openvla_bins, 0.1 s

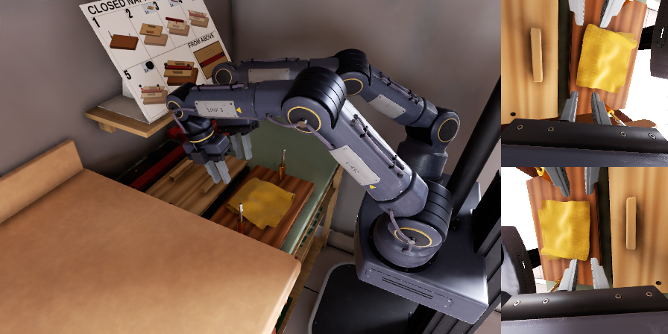R -20 -35 951, 19 92 34, -84 -3 54, 22. L -77 29 868, 32 79 52, 84 3 -55, 22. Base. Camera 680, 1 -79 -61

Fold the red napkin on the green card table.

131 121 134 133 136 138 58 130 125 128 129 124 130 59 128 128 128
